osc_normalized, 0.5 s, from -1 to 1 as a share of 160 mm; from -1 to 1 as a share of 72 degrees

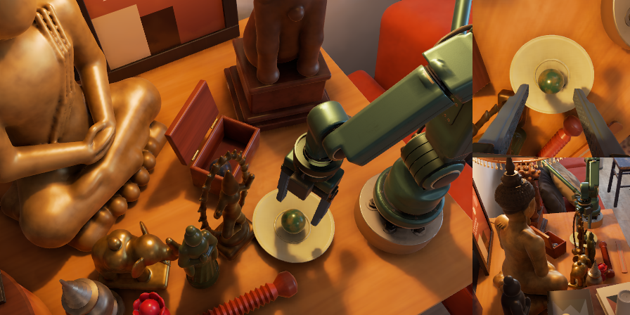R 172 74 86, 6 4 -100, -93 36 -4, 60. Camera 161 414 775, 18 -50 -85, -95 -30 -2

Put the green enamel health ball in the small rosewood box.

[0.022, 0.017, -0.264, 0.007, -0.005, -0.001, -0.50]
